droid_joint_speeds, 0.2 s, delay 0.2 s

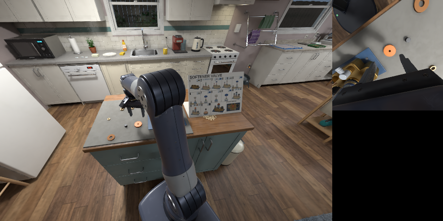R joints 0 29 75 0 76 37, 531 3 1018, 0 0 -100, 60 80 0, 68. Torso joints 466. Base. Camera 12 110 1499, 63 -39 -67, -52 -85 0

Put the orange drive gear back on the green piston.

[0.00, 0.08, 0.10, 0.01, -0.18, -0.15, 0.38, 0.000, 0.000, 0.000, 0.00]
